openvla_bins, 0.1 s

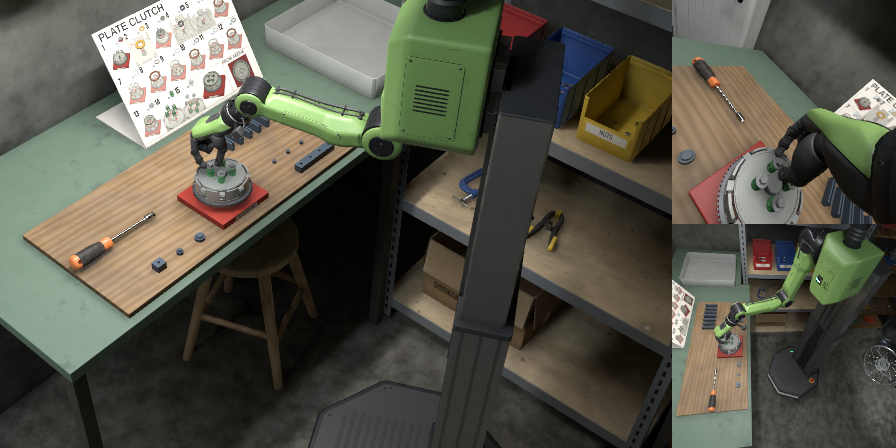R -281 -139 2081, -4 73 68, -95 -24 21, 4, tips 7 33 124, 24 59 125, 6 45 76, -10 41 68. Base. Camera 2317, 4 -73 -69

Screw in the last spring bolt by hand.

128 128 128 128 128 128 2 128 128 128 129 127 128 128 128 128 128 128 128 128 128 128
